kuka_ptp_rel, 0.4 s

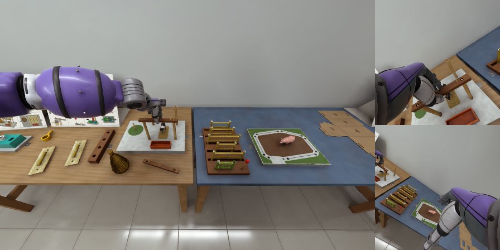R joints -4 83 91 121 102 -115 27, 273 -400 471, 0 0 -100, 100 0 0, 96, tips 15 -12 123, 21 106 124, 4 106 125, -13 107 122. L joints 120 41 -112 102 53 -55 79, 580 135 169, 2 -5 -100, -100 -1 -2, 11, tips 15 -32 124, 24 -57 126, 6 -58 125, -11 -43 56. Torso joints 461. Base. Head 0 45. Camera 154 0 550, 71 0 -70, 0 -100 0

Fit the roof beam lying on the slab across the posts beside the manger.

L: GRIP(13.2)
L: SET_thumb({thumb_x -1.3, thumb_y 19.8, thumb_z 6.0})
L: SET_index({index_x 1.7, index_y -11.4, index_z 3.8})
L: SET_middle({middle_x 1.1, middle_y -9.7, middle_z 3.6})
